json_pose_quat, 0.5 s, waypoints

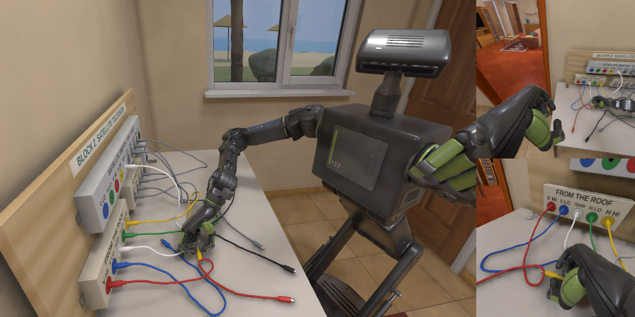R 532 -111 11, 10 48 -87, 98 -22 -1, 9, tips 17 30 107, 17 65 108, 6 43 74, -10 40 66, -21 39 60. L 322 237 410, 5 -58 -82, -100 -10 0, 10, tips 17 -29 107, 18 -65 108, 6 -44 74, -10 -40 66, -21 -39 60. Base. Camera 693 367 574, -45 -77 -45, -87 49 3
{"right": {"position": [0.532, -0.111, 0.011], "rotation": [0.162, -0.755, -0.604, -0.197], "gripper": 0.009, "thumb": [0.017, 0.030, 0.107], "index": [0.017, 0.065, 0.108], "middle": [0.006, 0.043, 0.074], "ring": [-0.010, 0.040, 0.066], "little": [-0.021, 0.039, 0.060]}, "left": {"position": [0.322, 0.237, 0.410], "rotation": [0.204, 0.705, -0.641, 0.224], "gripper": 0.010, "thumb": [0.017, -0.029, 0.107], "index": [0.018, -0.065, 0.108], "middle": [0.006, -0.044, 0.074], "ring": [-0.010, -0.040, 0.066], "little": [-0.021, -0.039, 0.060]}, "base": [0.000, 0.000, 0.000]}

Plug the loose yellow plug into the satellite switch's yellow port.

{"right": {"position": [0.533, -0.111, -0.005], "rotation": [0.163, -0.754, -0.605, -0.196], "gripper": 0.010, "thumb": [0.017, 0.029, 0.107]}, "left": {"position": [0.321, 0.237, 0.410], "thumb": [0.017, -0.030, 0.107], "index": [0.018, -0.064, 0.108], "ring": [-0.010, -0.040, 0.065], "little": [-0.021, -0.039, 0.059]}}
